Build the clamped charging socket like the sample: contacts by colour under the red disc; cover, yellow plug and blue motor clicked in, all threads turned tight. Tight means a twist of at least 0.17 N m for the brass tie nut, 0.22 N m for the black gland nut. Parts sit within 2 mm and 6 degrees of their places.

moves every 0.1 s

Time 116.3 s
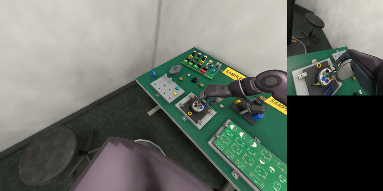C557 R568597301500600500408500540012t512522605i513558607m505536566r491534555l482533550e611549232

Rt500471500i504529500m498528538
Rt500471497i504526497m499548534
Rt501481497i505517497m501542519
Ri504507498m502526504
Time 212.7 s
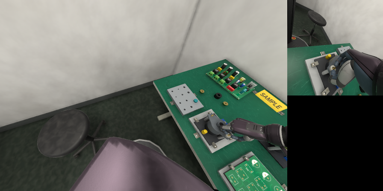C557 R586606269501600500422500563006t515525590i516550591m505536557r492534551l482534546e609549192

hold
R499502500
hold
R499500500
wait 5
Ri500497500
Rt500501500i500499500
Rt500499500i500501500
Rt500497500i500503500
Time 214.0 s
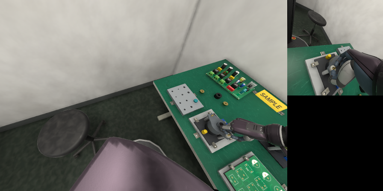C557 R586606269501600500422500563006t515525590i516550591m505536557r492534551l482534546e609549192

Rt500495500i500505500
Ri499507500m500500502r500500501l500500501
Rt499498500i499506500m500500503r500499502l500499502
Rm500500504r500499503
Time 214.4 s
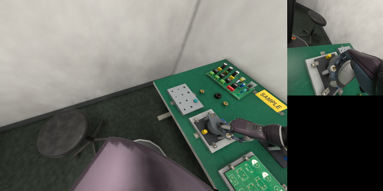C557 R586606269501600500422500563014t515520590i515558591m505536559r492534552l482533548e609549192

Rl501499502
R499494500m500500502r500500502
R499486500l500500501
R499481501r500500501l500500501
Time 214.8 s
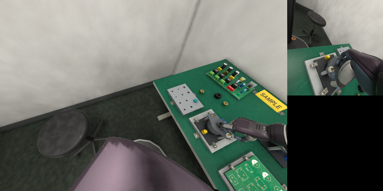C557 R586602269501600500422500563015t514520590i515559591m505536562r492534554l482533549e609549191

R499480501r500500501
R499485500
hold
hold
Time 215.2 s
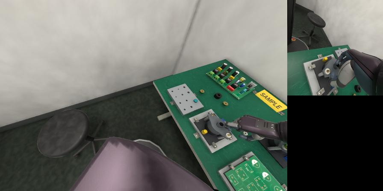C557 R586598269501600500422500563015t514520590i515559591m505536562r492534555l482532550e609548191

hold
B500500499
B500500492
B500500478
B500500463
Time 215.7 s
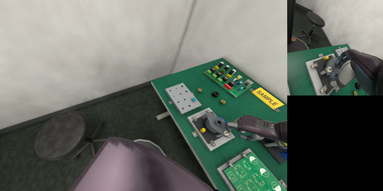C557 R586598268501600500422501563015t514520590i515559591m505536562r492534555l482532550e609548192

B500500449
B500500438
B500500429
B500500423
